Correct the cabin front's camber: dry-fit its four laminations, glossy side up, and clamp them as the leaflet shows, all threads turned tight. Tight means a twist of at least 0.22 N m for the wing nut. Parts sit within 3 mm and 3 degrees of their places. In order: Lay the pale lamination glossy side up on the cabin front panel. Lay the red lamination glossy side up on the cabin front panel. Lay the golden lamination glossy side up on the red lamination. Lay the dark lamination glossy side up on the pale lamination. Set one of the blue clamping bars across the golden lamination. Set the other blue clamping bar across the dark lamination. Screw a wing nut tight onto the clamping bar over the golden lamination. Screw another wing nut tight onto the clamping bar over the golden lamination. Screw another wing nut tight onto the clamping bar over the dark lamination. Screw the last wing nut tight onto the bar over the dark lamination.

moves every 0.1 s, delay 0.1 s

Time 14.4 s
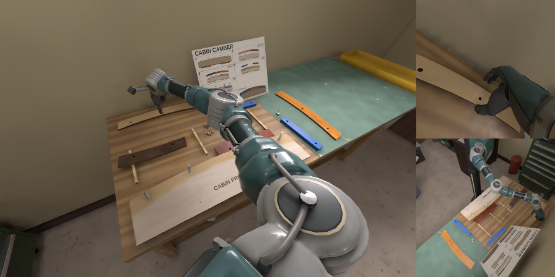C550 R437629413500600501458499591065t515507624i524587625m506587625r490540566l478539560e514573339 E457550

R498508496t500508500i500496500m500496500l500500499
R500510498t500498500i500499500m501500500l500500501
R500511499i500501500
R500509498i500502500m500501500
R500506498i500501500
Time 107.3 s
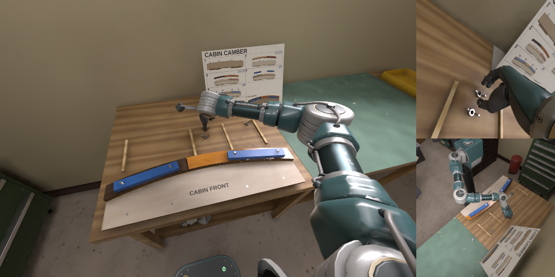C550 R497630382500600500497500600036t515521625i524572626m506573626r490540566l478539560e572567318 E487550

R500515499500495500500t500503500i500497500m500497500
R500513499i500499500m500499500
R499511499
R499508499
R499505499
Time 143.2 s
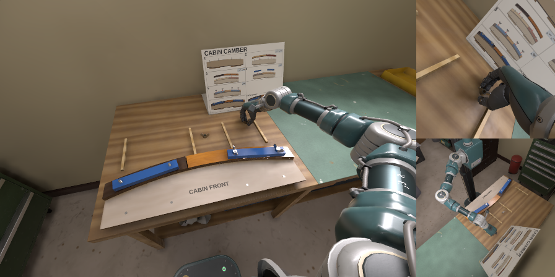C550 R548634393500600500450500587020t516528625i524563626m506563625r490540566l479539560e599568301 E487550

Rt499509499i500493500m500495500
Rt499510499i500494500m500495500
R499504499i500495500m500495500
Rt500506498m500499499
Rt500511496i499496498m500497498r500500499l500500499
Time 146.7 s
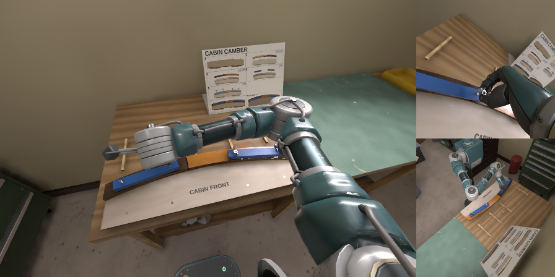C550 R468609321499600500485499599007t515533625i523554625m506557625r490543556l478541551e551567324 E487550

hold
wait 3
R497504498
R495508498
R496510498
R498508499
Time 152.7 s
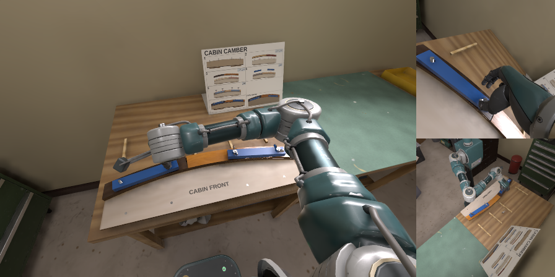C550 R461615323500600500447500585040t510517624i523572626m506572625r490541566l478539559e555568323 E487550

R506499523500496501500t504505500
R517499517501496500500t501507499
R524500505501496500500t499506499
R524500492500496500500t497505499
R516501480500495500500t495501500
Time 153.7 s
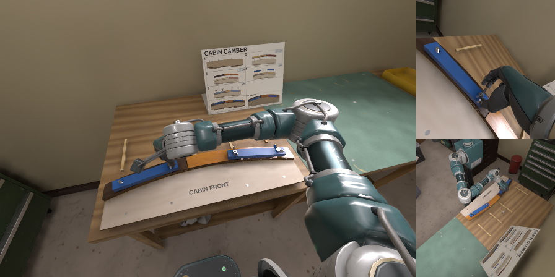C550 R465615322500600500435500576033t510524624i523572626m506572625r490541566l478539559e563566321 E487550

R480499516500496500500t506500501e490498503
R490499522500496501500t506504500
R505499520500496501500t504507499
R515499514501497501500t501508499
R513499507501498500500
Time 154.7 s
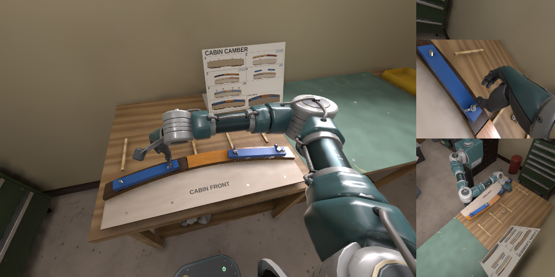C550 R462615330500600500428500569032t517525624i523572626m506572625r490541566l478539559e564565322 E487550

R507500498500492500500t495496500
R510500494500490500500t496496500
R511500489500490500500t497495500
R509500484500490500500t499494501
R504500480500490500500
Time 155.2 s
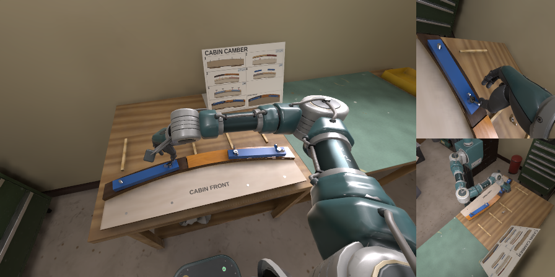C550 R466615329500600500420500560033t512524624i523572626m506572625r490541566l478539559e569564320 E487550

R497500480500490500500t502495501
R492500483500490500500e497496502
R490500486500491500500t505497500
R490499489500491500500t507497501
R492499492t509499501
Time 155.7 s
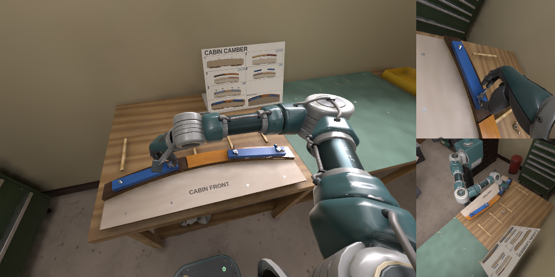C550 R465615321500600501411500546038t508519624i523572626m506572625r490541566l478539559e569563320 E487550

Rt511501501
R497500495500500501500t513503500
Rt514505500
Rt516505500
Rt516506500
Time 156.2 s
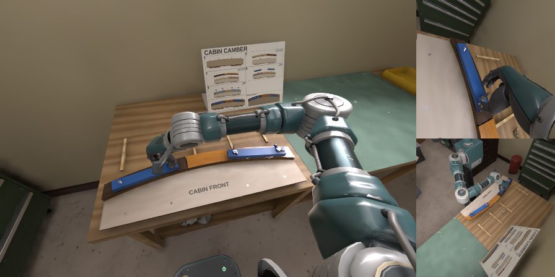C550 R464615320500600501409500541040t508517624i523572626m506572625r490541566l478539559e569563320 E487550

Rt517507500
Rt517507500
R500499498t518508499
R504498503t518509499
R506494505499501500500t517509499
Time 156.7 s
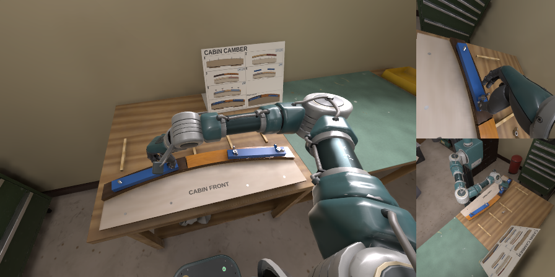C550 R464615320500600501409500541039t512518624i523572626m506572625r490541566l478539559e569562319 E487550

R506488505
R505480505
R504474505500503500500t505505499
R509479515500509500500t496500500
R518489528500516500500t489496501
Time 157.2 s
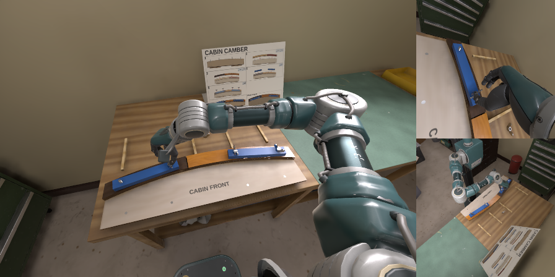C550 R468608324500600500409500542030t528527624i523572626m506572625r490541566l478539559e573559319 E487550

R527497541500524500500t489495501
R531499547500531500500t492496500e517497492
R532499549500536500500e510495495
R532499549501538499500
R532501550501538499500
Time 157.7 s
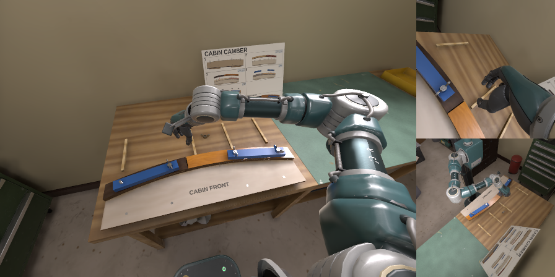C550 R481607344500600499436500577035t516522624i523572626m506572625r490541566l478539559e580557316 E487550

R533501551501538500500
R528513544500533500500
R521528532500527499500
R511539518500517499500
R504540507501508499500e493516501
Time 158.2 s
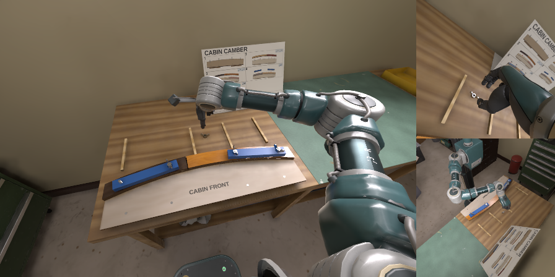C550 R496611367499600499490501599036t515521624i523572626m506572625r490541566l478539559e579559316 E487550

R500534500
R499527498
R499517498
R499507499
hold
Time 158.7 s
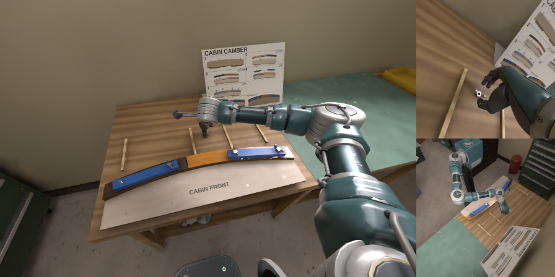C550 R497627369500600500497500600036t515521624i523572626m506572625r490541566l478539559e577567316 E487550

hold
R499505499500501500500t500501500i500498500m501499500
R498511499500503500500t500503500m500498500l501500500
R498515499t501515497i500492498m500493498r500500498l501500499
R499514500t500501500i500499500m500499500r500499500l501500500
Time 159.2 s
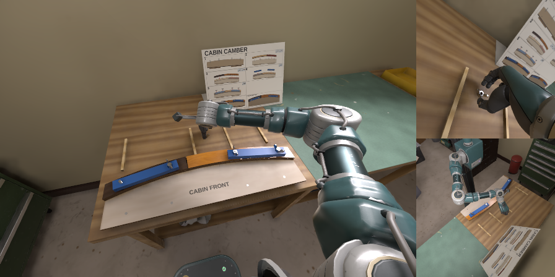C550 R497631369500600500499500600032t515523624i523570626m506571625r490541566l479539559e576568316 E487550

R500511499t501511498i500493499m500494499r500500499l500500499
R500508499t499495502i500502501m500501501r500500501l500500501
R499504499
Ri501504501
Rt499494501i501505501m500503501
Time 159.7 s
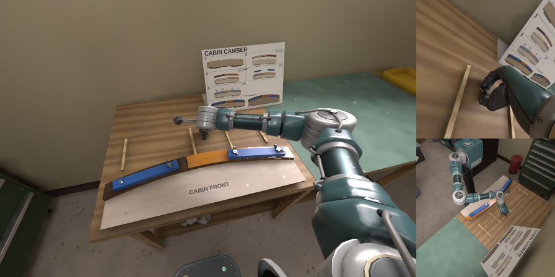C550 R497634370500600500500500600022t515529624i523566625m506567625r490540566l479539559e575571316 E487550

hold
Rt500500501i500499501m500498501
R501503497t500503500i500496500m500496500
R501502497t500504500i500495500m500495500
Rt500505500i500493500m500494500
Rt500504500m500495500
Rt500504500i500492499m500495500
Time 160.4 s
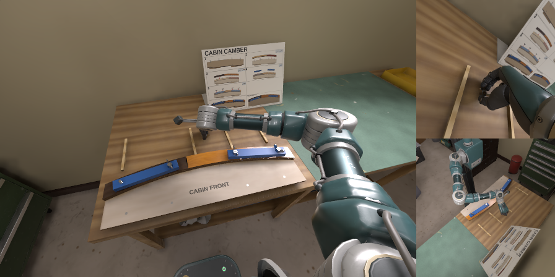C550 R497634370500600501500499600018t515531624i524565626m506563625r490540566l479539560e575570316 E487550

R500503496t500505500i500491499m500495500
Rt499500500i500492499m500499500
Ri499494500
Rt500503499i499498499m500498499
Rt501509498i499498499m500495499r500500499l500500499
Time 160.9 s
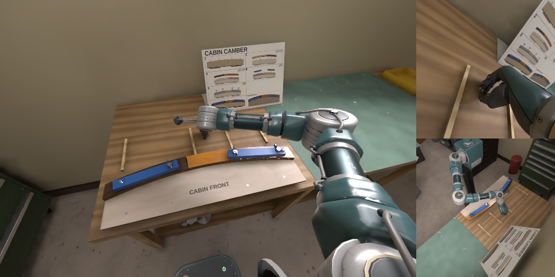C550 R497634370500600500500500600009t515533625i524555626m506560626r490540566l479539560e575570316 E487550

Rt502515496i499496498m500493498r500500497l500500497
Rt502517495i499494498m500492497l501500497
R500501499r500500497
R499492499500500500500r500500497l501501498
R498482499l501501498e502488502
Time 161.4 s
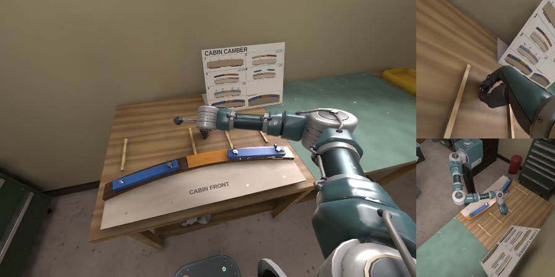C550 R497634370500600500499500600006t516535625i524554625m506559626r490540563l479539557e575570316 E487550

R496469497m499491496r500500497l500500498
R494462493t501512496m499492496r500500497l500500498
R487458486500499500500t500510497i499496499m499493497l500500498
R479458479i499496498r500501497l500501498
R468465469500498500500t501511496l500501498
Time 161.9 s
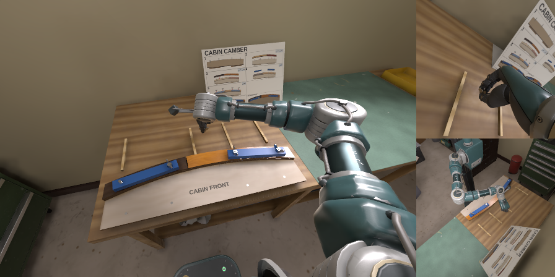C550 R494619367499600500499500600006t516536625i524554626m506559626r490540559l479540553e575564317 E487550

R459475461500497499500e471490512
R455487456500497499500t501513496i499495499m500492497r500501499l500501499e466495512
R453494455500497500500e460500511
R453499455500497500500i498495498r499501499e456504509
R453500455500496500500i498494497m500492496r499501499e453505507
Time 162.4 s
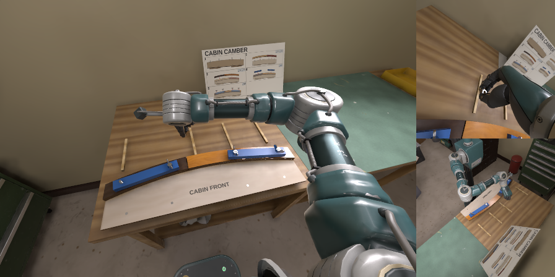C550 R475609348499600501495499600006t516536624i524554626m506559626r490542557l478541551e561560323 E487550

R453500454500496500500t501514495e451504505
R454501454500496500500t501512497i499496499m500493497r500501499e448503502
R454500455500497500500t501511496i500497499
R455500456500497500500m499493497
R457500459500497500500e449495493
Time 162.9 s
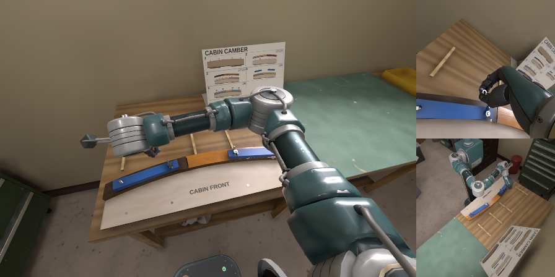C550 R452608326499600501489499599006t515535625i524554625m507559626r490543556l478542551e535561325 E487550

R462500463e454486492
R468499469500498500500e462490491
R475499474e468497490
R482500482
R487500487
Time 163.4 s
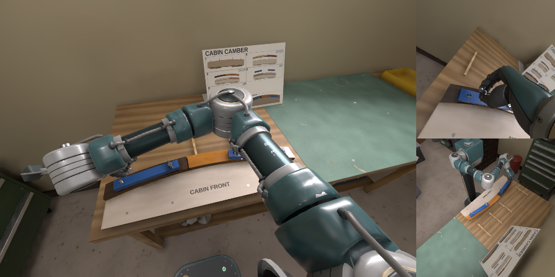C550 R434608309500600501485499599006t516536624i524555625m506559626r490543556l478542551e513559321 E487550

R493500493
hold
hold
R501499499
hold
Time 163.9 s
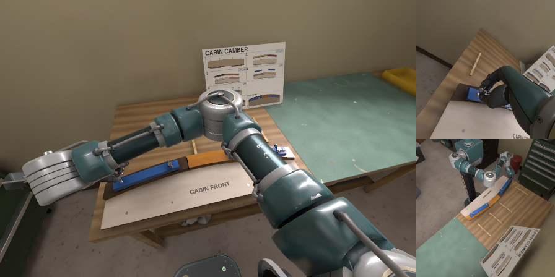C550 R431608305499600501485499599006t516536624i524555625m506559626r490543556l478542551e509559319 E487550

hold
R500500499
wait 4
R501500499
hold
hold
hold
R498504498
R496509497
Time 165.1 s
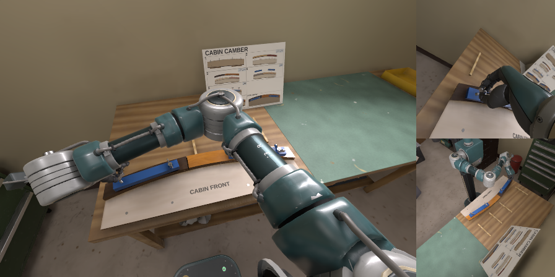C550 R431608305499600501485499599006t516536624i524555625m506559626r490543556l478542551e509559319 E487550

R497511497
R499508499
R500505500
R501504500m500492496
R501503500
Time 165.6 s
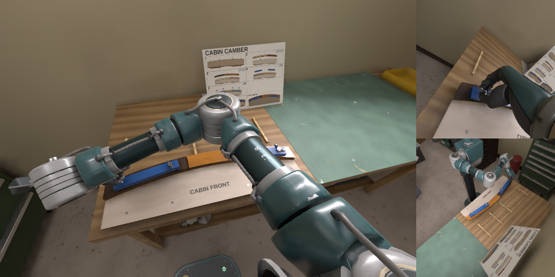C550 R430612305499600501485499599006t516536624i524555625m506559626r490543556l478542551e508561318 E487550

R501502500
R501503500
R501504499
R500504499
hold
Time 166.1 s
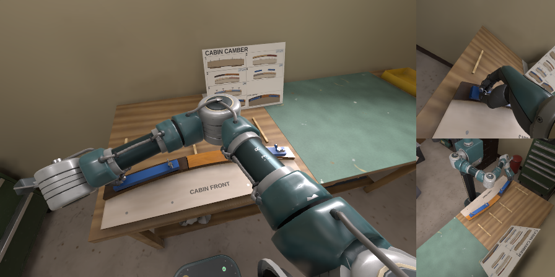C550 R431614305499600501485499599006t516535624i524554625m507558626r490543556l478542551e509562318 E487550

R500500499
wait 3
R500501499
R500503499
R500505499
R500505499
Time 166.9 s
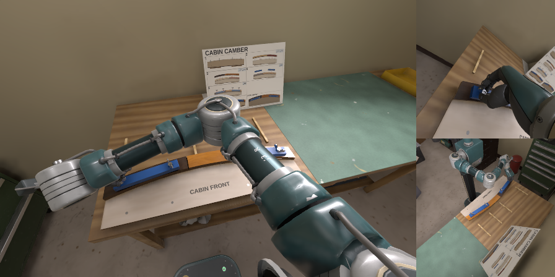C550 R430615305499600501485499599006t516535624i524554625m507558625r490543556l478542551e509563318 E487550

Rt500514496
Rt500515495i499496499m499492497
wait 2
R500502499t500508498i499498499m500496498
R500500500500500500500t501500500i500500499m501500500
Rt500499500i500501500m500501500
R500499499t500498500i500502500m500502500
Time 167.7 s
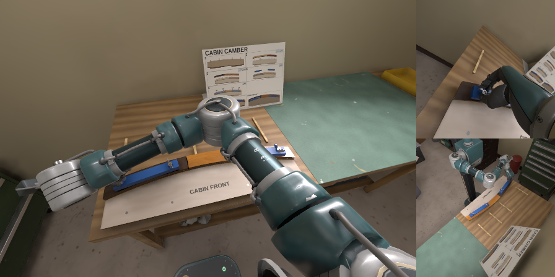C550 R430615305499600501485499599007t516534625i524554625m506558625r490543556l478542551e509563318 E487550

R498499499500499499500t500499500i500503500m500503500
R494498500499497499500t500498500i500503500m500503500
R488498505499496499500t500492499i500512500m500508500r500499504l501498502
R484498511499495500500t499489499i500515500m500512500l501497503
R488499519500495500500t499491500m500509501r500498507l500498505e503494502
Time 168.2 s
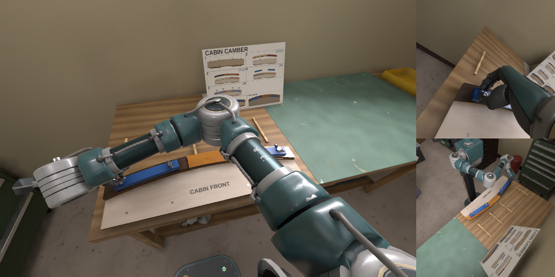C550 R428615306500600500482500598016t516530625i524559625m506563625r490542556l478541551e508562318 E487550

R497499525500496501500m500505500e510493505
R509499525500496501500r500500504l500500503
R519500518500496500500t500504500i500501501r500500502
R524500505501496500500t499506499r500500502l501500502
R523500492501496500500t497505499
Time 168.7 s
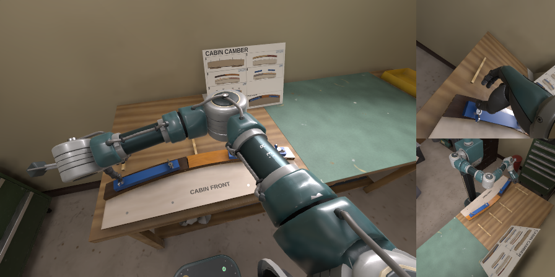C550 R428615317500600499474500597039t518518625i524572625m506572625r490541564l478539557e514561321 E487550

R515500479500495500500t496502499r500500502l501500502
R504501473500495500500t495499500
R490501475500496500500l500500501e487508495
R479501482500496500500t498495501e481514492
R474500495500496500500t501495501e481510492
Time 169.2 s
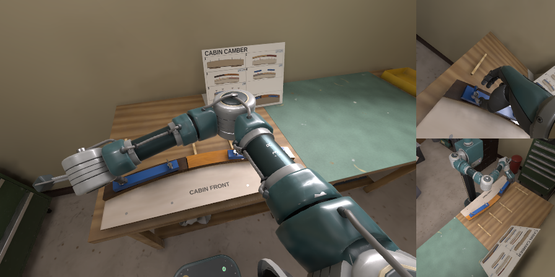C550 R432615309500600500467500594031t512526623i524572626m506572625r490541566l479539559e516562321 E487550

R474500507500496500500t503495501e485503494
R482500518500496500500t506498501
R493500524500496500500t507503500
R508500523500496501500t505506500
R519499517500496501500t502507499
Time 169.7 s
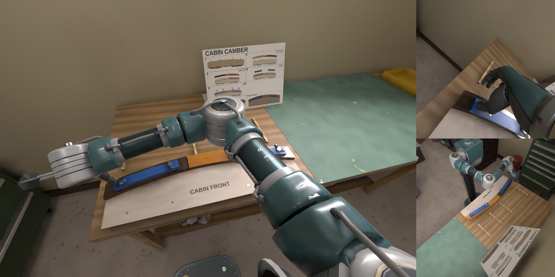C550 R423615313501600500460500592042t515515625i524572626m506572625r490541566l479539560e512564320 E487550

R525500504501496500500t500507499
R524500492501496500500t497506499
R516501481500496500500t495502500
R506501474500495500500t495499500e500500500
R491501475500495500500t496496500e488500497
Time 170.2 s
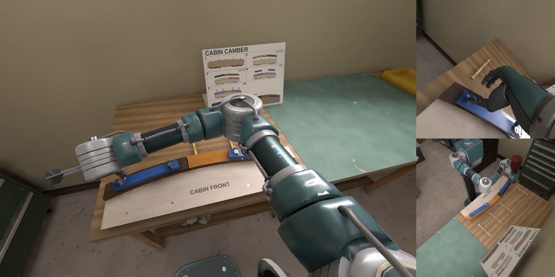C550 R432615313500600500454500589030t518527624i524572626m506572625r490541566l479539560e522565322 E487550

R480500481500495500500t498494501e481499495
R474500493500496500500t500493501
R474500505500496500500t503495501
R481499517500496500500t505499500
R491499524500496500500t506503500
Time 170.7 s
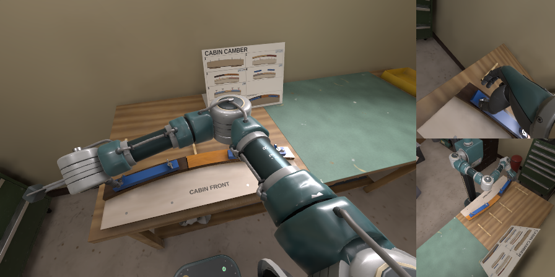C550 R425615308500600500447500585040t510517624i524572626m506572625r490541566l479539560e515564321 E487550

R506499524500496501500t504506500
R517500518501496501500t502508500
R524500506501496500500t499507499e525497507
R525500494500496500500t496505499e524497506
R517500482500496500500e513499503
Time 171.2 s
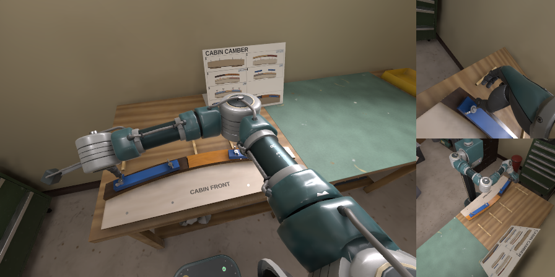C550 R427615316500600500441500581034t520523624i524572626m506572625r490541566l479539560e522564322 E487550

R507500475500496500500t495498500
R492500474500496500500t497496501
R481500480500496500500t498495501
R474500492500496500500t501494501
R473500503500495500500t504496501
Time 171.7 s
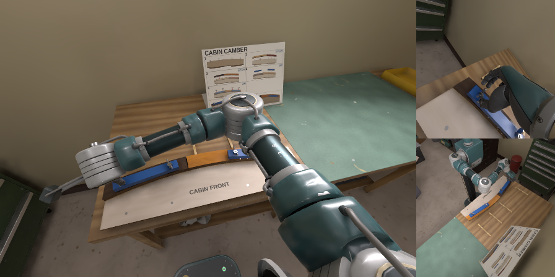C550 R428615306500600500435500576034t510524624i524572626m506572625r490541566l479539560e521564322 E487550

R481500516500496500500t506500501
R491500523500496500500t506504500e505496502
R506500521501496501500t504507500e516495505
R515500515501496501500t501508499
R514499508t498507499
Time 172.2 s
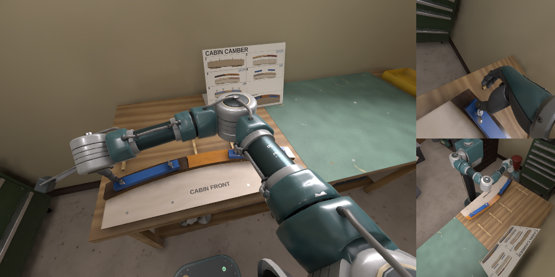C550 R422616313500600500429500571040t518517625i524572626m506572625r490541566l479539560e520563322 E487550

Rt495505499
Rt494502499
Rt494499500
R502500499500499500500t495498500
R505500499500495500500t495497500
